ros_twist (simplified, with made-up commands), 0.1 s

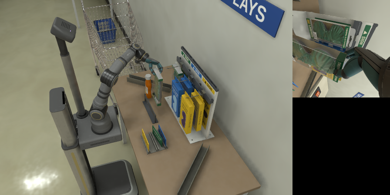R 481 89 347, 3 -80 -60, 100 3 0, 26, tips 12 20 104, 20 58 105, 5 58 105. Base. Camera 74 -1159 1344, 19 71 -68, 96 -28 -3

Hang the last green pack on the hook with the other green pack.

twist: {linear: {x: 0.000, y: 0.000, z: 0.000}, angular: {x: 0.00, y: 0.00, z: 0.00}}
gripper: {position: 0.011}
thumb: {thumb_x: 0.000, thumb_y: 0.000, thumb_z: 0.000}
index: {index_x: 0.000, index_y: 0.000, index_z: 0.000}
middle: {middle_x: 0.000, middle_y: 0.000, middle_z: 0.000}
cmd_vel: {linear: {x: -0.004, y: 0.097}, angular: {z: 0.00}}
